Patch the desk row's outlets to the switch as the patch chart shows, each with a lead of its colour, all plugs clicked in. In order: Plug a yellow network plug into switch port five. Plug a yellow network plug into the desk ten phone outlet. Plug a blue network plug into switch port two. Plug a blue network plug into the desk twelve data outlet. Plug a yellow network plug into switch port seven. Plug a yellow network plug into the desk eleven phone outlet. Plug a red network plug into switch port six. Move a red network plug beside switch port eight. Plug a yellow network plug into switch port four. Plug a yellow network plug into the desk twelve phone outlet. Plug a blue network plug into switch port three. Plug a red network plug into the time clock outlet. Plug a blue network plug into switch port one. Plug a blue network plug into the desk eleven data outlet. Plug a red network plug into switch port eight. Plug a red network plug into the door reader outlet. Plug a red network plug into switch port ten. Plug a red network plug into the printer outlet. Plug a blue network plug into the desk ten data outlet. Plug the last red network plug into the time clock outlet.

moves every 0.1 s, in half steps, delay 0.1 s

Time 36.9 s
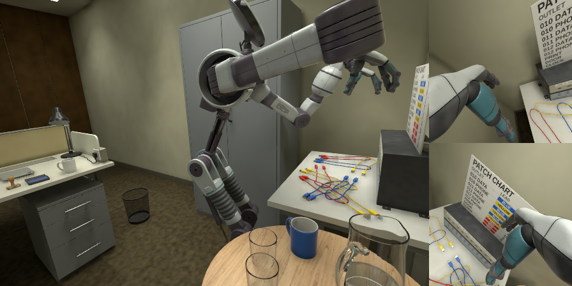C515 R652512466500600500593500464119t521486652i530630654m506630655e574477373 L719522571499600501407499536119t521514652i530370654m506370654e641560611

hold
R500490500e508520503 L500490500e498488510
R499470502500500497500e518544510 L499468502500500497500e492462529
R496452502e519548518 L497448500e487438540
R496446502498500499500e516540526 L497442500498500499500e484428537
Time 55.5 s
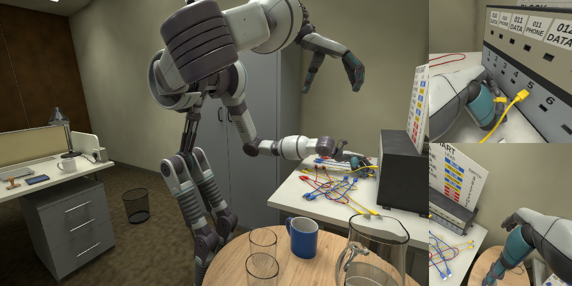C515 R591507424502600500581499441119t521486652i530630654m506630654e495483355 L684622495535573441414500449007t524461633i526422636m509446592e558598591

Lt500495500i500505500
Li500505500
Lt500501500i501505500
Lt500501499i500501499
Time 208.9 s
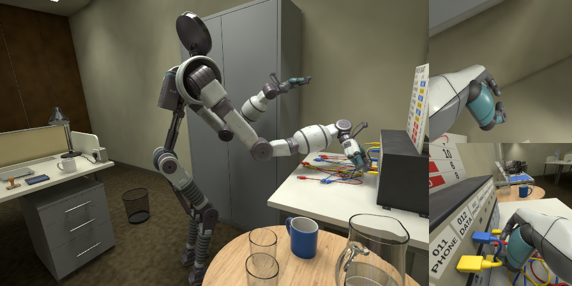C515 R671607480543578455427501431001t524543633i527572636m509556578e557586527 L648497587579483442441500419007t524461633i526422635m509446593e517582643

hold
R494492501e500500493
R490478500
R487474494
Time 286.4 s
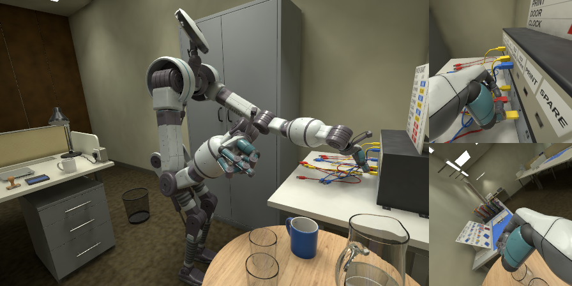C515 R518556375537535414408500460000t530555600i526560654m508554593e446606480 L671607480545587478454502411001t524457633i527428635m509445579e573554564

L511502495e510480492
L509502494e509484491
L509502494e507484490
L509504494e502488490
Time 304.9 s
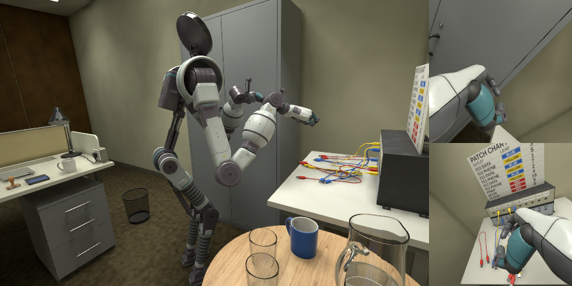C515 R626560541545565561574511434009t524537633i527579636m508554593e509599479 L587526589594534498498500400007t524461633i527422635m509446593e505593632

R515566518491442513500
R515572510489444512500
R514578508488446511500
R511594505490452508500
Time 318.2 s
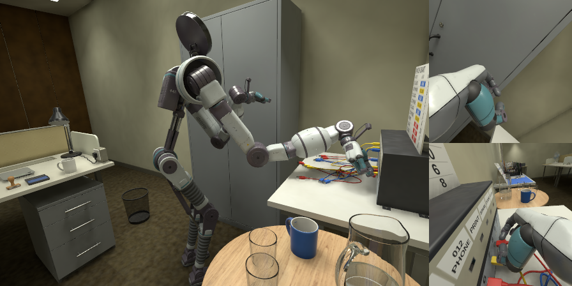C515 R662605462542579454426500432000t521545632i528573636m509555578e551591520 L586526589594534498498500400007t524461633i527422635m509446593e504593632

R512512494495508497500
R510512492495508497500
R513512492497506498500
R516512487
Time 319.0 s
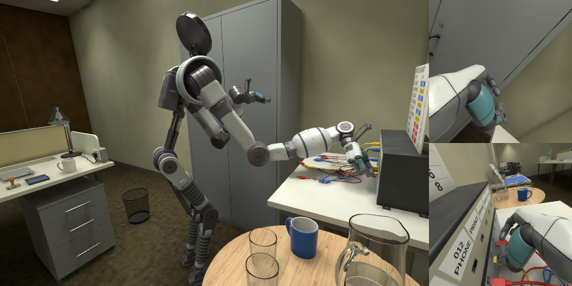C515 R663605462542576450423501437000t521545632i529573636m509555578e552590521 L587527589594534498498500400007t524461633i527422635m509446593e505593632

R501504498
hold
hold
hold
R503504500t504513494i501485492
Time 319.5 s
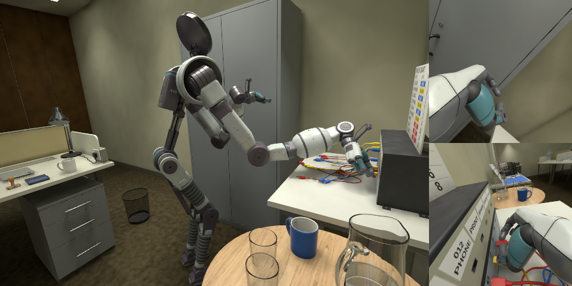C515 R663605462542576450423501437000t520545632i528573636m509555578e552590521 L587526589594534498498500400007t524461633i527422635m509446593e505593632

R504504498t501504498i500495498
Rt500499500i501500500
Ri501501500
Rt500499500i500501500
Rt501498500i500501499
Rt501496500i500502499
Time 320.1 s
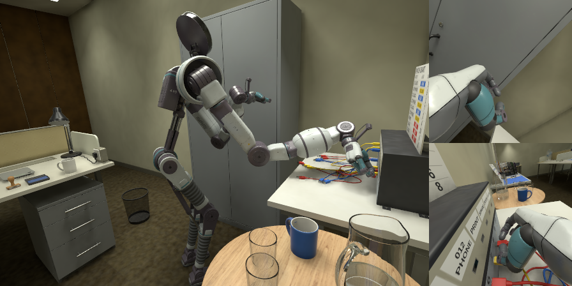C515 R663605462542576450423501437000t520544632i529575637m509555578e553590521 L587526589594534498498500400007t524461633i527422635m509446593e505593632

R500506500
R490508508499494502500t500496501
R478510514499488502500t502500502i498497499m500499514
R474516516500488500500t501504502i498495500
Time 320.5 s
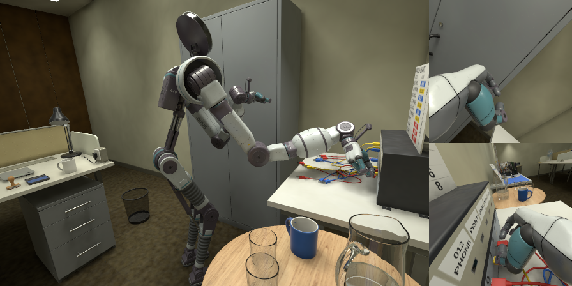C515 R661606462543576452425501434004t523541632i529576636m509555579e549592521 L587527589594534498498500400007t524461633i527422635m509446593e505593632

R478518514500488500500i499495500m500500511
R488512506t500503499i500497498
R496508502499498502500t501511495i502489494m500500498
R505502496t502518490i504482489m500499496
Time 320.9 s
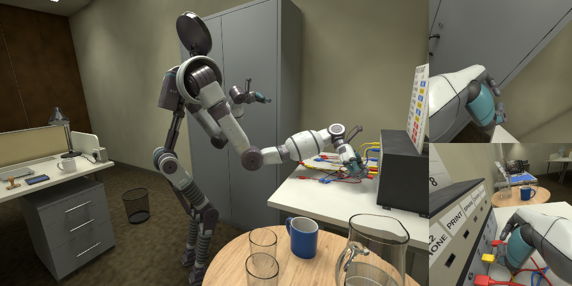C515 R658608465546576455429501429001t524543634i527573636m509554592e544595521 L587526589594534498498500400007t524461633i527422635m509446593e505593632

R511502495t502520489i504481489
R513500492m500500496
R516500491m500500496
R517502490m500500496
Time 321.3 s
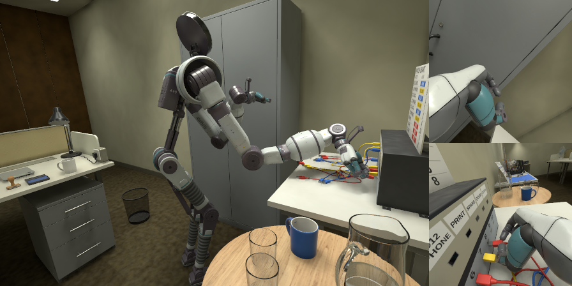C515 R659607464546576455430501429000t522544633i527573636m509554587e545594521 L586526589594534498498500400007t524461633i527422635m509446593e504593632

R519502487m500500496
R516504487
R515508489m500500496
R514508490
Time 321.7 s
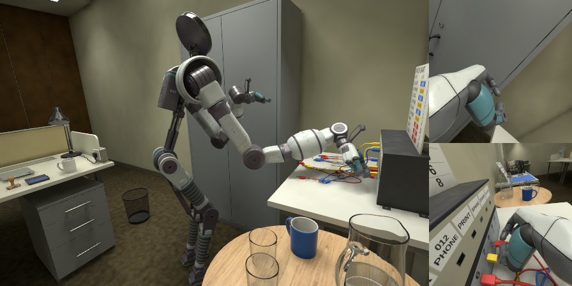C515 R661606464546576455429501429000t520545632i527574636m509554583e547594521 L586526590594534498498500400007t524461633i527422635m509446593e504593632

hold
Rm500502498
hold
R509510491
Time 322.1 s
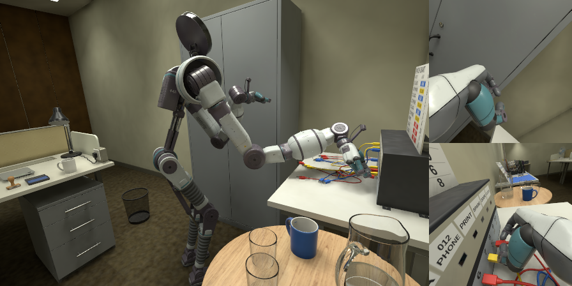C515 R661606463546576455429501429000t519545631i527574636m509555579e547593521 L586526590594534498498500400007t524461633i527422635m509446593e504593632

R501510496
R491508499t507518492
R489508502t506514494i503484491m500499503
R491506503t504504498i501493496m500498508
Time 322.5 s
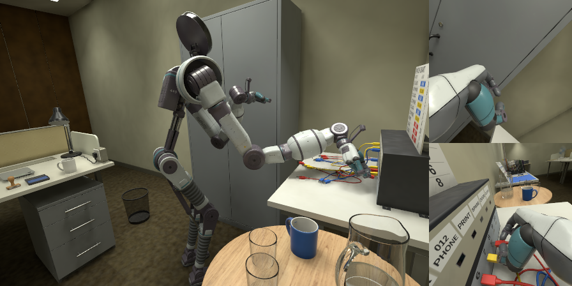C515 R660607463546576455429501429000t521545632i527574636m509556579e545594521 L587527589594534498498500400007t524461633i527422635m509446593e505593632

Rt503497501i500501499m500500510
Rt502496501i500502499m500501509
Rt502497501i500502499m500500507
Rt501497501
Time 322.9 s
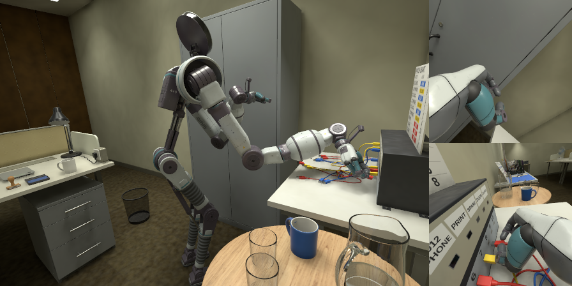C515 R659607464546576455429501429002t524542633i527575635m509555590e545595521 L587526589594534498498500400007t524461633i527422635m509446593e505593632

Rt501497501
hold
hold
R495504507
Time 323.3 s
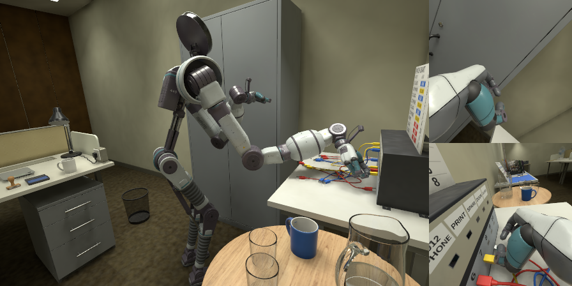C515 R659607464546576455429501429004t525541633i527576635m509554593e545595521 L587526589594534498498500400007t524461633i527422635m509446593e505593632

R488508514t499501500i500499500
R485512519t499505500i500496501
R486514517t499506500
R490510510i501495500
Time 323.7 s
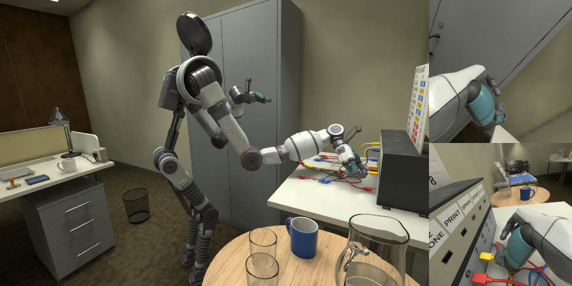C515 R656609467546576455429501429001t526543633i527574636m509554593e542596523 L587526589594534498498500400007t524461633i527422635m509446593e505593632

R499506502t498503500i501494500
R507500493t498503500
R515496486t498504500i500495500
R520492482t500504499i501495499e517490483
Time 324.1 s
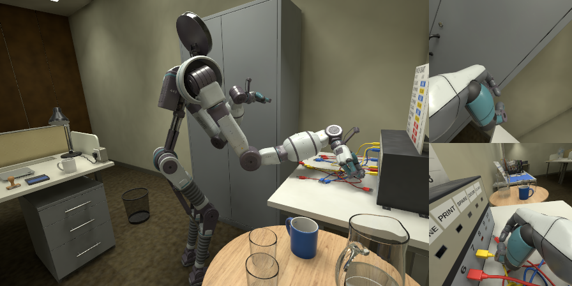C515 R657609467546576455429501429000t524546634i528567636m509554593e543596523 L587526589594534498498500400007t524461633i527422635m509446593e505593632

R521492480t502505500i501495499
R519492479t503505500
R521492480t504505500
R520494482t506503499i500499499
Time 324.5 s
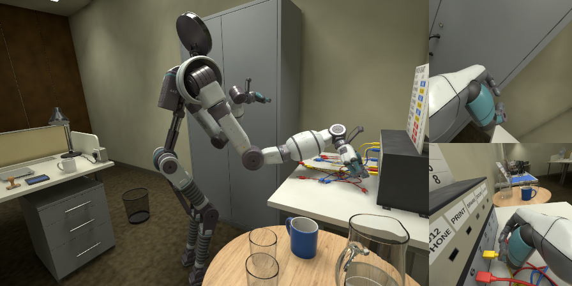C515 R660608465546576455430500429000t517551634i528564636m509554593e545594521 L587526590594534498498500400007t524461633i527422635m509446593e504593632

R517498483t509505498i501495497m500500499
Rt511511495i502489493m500500496
Rt512516491i503483489
Rt513518490i504484488m500500496
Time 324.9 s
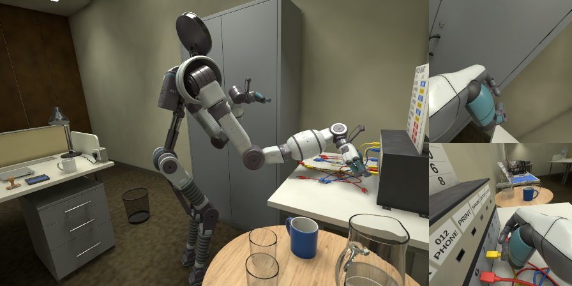C515 R661607464547576455431500428000t514554631i529559633m509554590e546594520 L586526590594534498498500400007t524461633i527422635m509446593e505593632

R510502485i503487490m500500496
Rt513514493i502493495m500500496
R498502489i501495497m500500496
R487502494t510513494
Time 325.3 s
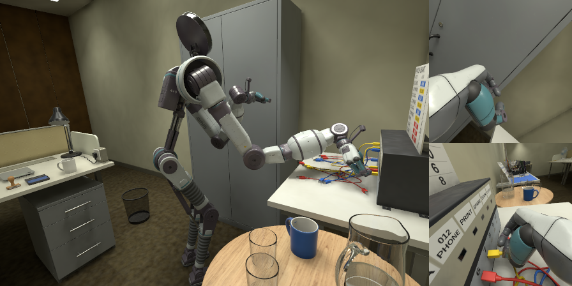C515 R661607464547576455430500428000t514559628i531551628m509554585e546594520 L587526590594534498498500400007t524461633i527422635m509446593e505593632

R489502495t509508496i500499499m500500499
R493500495t505495500i498512504m500499504
Rt507484504i497517505m500500508
Rt507482505i496522507m500501508
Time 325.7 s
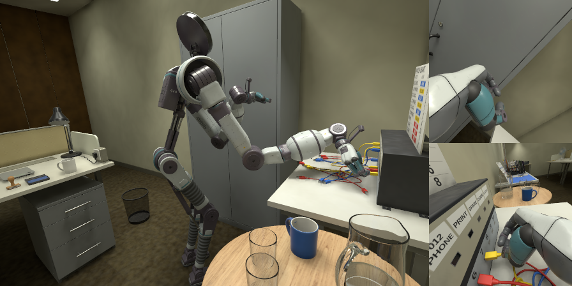C515 R659607464546576455429501429000t515557628i530554628m509553586e545595521 L587527589594534498498500400007t524461633i527422635m509446593e505593632

Rt509482505i497519507m500500503
Rt511487503i498510503m499500502
R504500498t511491502
Rt511494501
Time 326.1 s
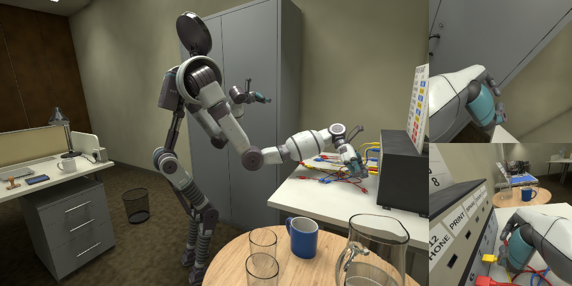C515 R658607464546576455430500429005t520539633i527575635m508554592e544595521 L587526589594534498498500400007t524461633i527422635m509446593e505593632

R504502498500500500500
R504504498t508497502
Rt502500501
Rt501501501
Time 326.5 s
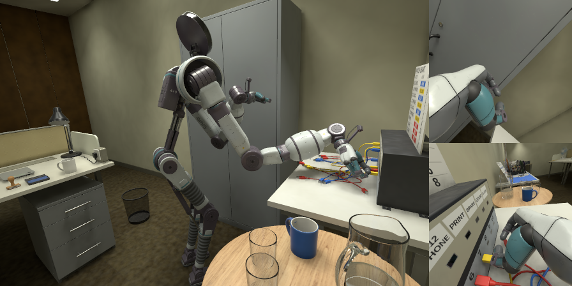C515 R658607464547576455430501428008t530536634i527575635m508554593e544595521 L587527589594534498498500400007t524461633i527422635m509446593e505593632

Rt500501501
R500500500500500500500t499502501
Rt498502500
Rt497503500
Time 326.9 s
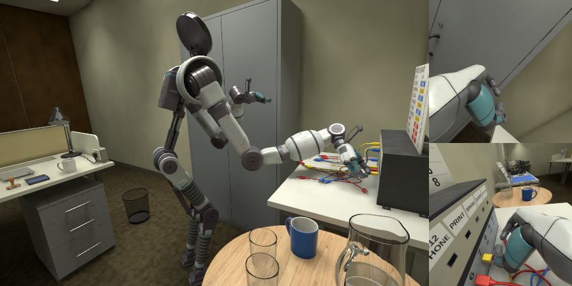C515 R658607464547576455430501428007t530538635i527575635m508554593e543596521 L587527589594534498498500400007t524461633i527422635m509446593e505593632

Rt496503499
Rt495501499i500502500
hold
Rt497498500
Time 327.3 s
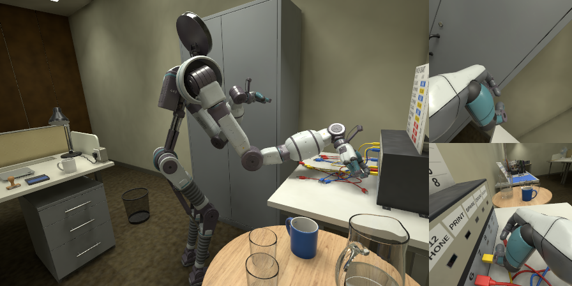C515 R658607464547576455430501428004t526540633i527576635m508554593e543595521 L587526589594534498498500400007t524461633i527422635m509446593e505593632

R495492504500502500500t497498500
R486478512
R472470522t500499500
R455476532t501500500
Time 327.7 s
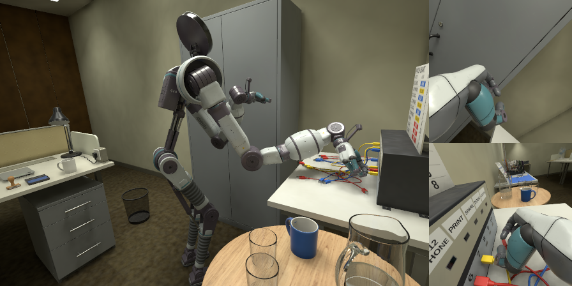C515 R656604466547576455430501429007t523539633i527577635m508554593e542596522 L587527589594534498498500400007t524461633i527422635m509446593e505593632

R454486534
R464492526
R479498517499502502500
hold
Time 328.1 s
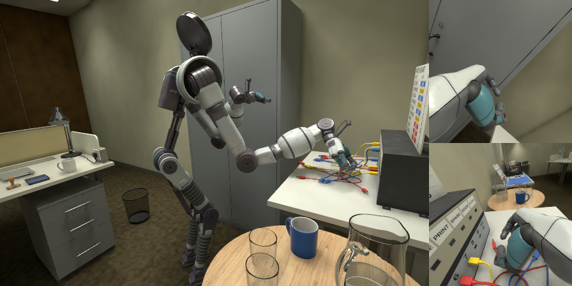C515 R647601472547576455430501429007t524539633i527577635m508554593e536600525 L587526589594534498498500400007t524461633i527422635m509446593e505593632

hold
hold
R499496502500498500500
R491478513500494500500
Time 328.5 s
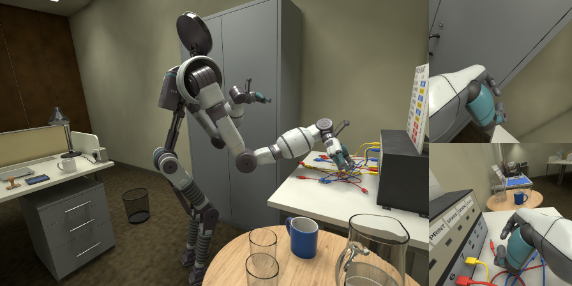C515 R647601473546576454429500429007t524539633i527577635m508554593e536600525 L587527589594534498498500400007t524461633i527422635m509446593e505593632

R482456526500486500500e480508493
R474440538497470500500e460516480
R469432541496456502500e444524468
R469434541497446500500e439524462
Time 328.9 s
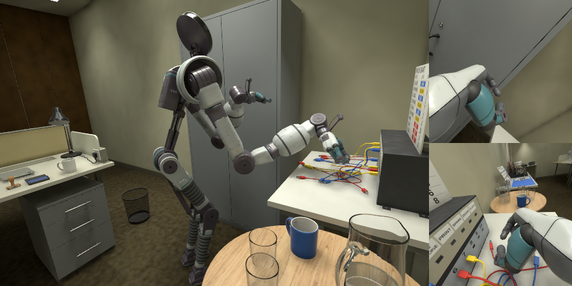C515 R643591480553576462442499418007t524539633i527577635m508554593e528603522 L587527589594534498498500400007t524461633i527422635m509446593e504593632

R473438539496444499500e439520455
R475444536496444499500e442514447
R478450536496442499500e445510442
R479454534497440498500e449506437
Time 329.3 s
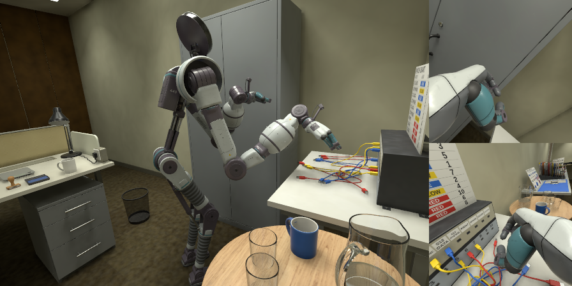C515 R638577489564575484480497402007t524539633i527577635m508554593e516606511 L587526589594534498498500400007t524461633i527422635m509446593e505593632

R479458534497440498500e451502434
R479460537497442498500e455496432
R481462538500442497500e460492428
R483468539500440497500
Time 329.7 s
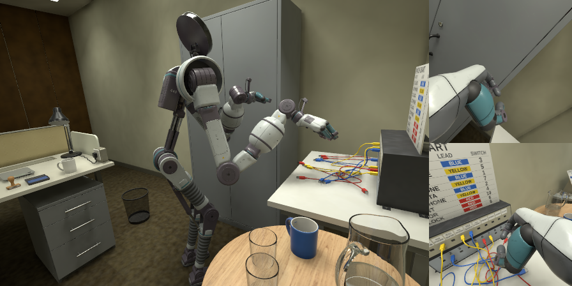C515 R633568498566575511523493403007t524539633i527577635m508554593e506605497 L587526589594534498498500400007t524461633i527422635m509446593e504592632

R485474543500440497500
R486482544500440497500
R488492545501440496500e464476419
R491506548501440496500
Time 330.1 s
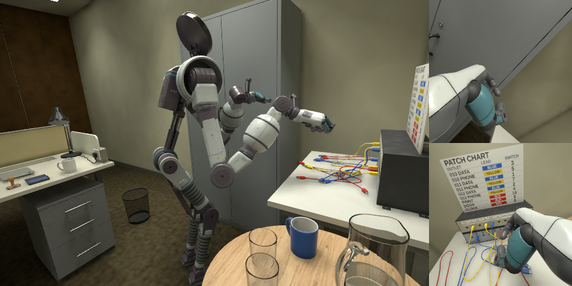C515 R630563509556574537563491423007t524539633i527577635m508554593e500602481 L587526589594534498498500400007t524461633i527422635m509446593e504593632

R494520544501440496500
R500534539502440494500
R503544534503442495500
R505554528505442496500
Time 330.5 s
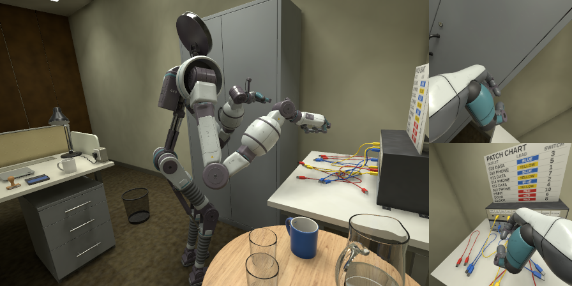C515 R628568520537573557590488457007t524539633i527577635m508554593e494594464 L587526589594534498498500400007t524461633i527422635m509446593e505593632

R507560522505442496500
R509564516503442495500
R511566512502442497500e535442432
R513572509504444498500e550456457
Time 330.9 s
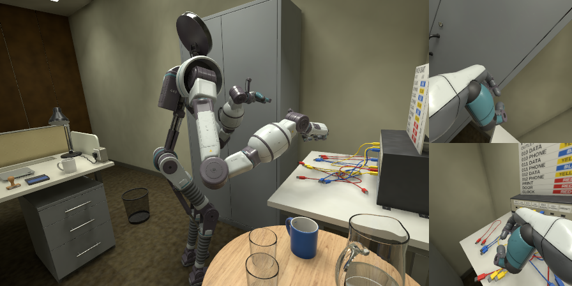C515 R628581526511573568599486500007t524539633i527577635m508554593e497581447 L587526589594534498498500400007t524461633i527422635m509446593e505593632

R514578508506446499500e557476484
R514588508504446498500e564494510
R513590506504450498500
R509590504504468498500
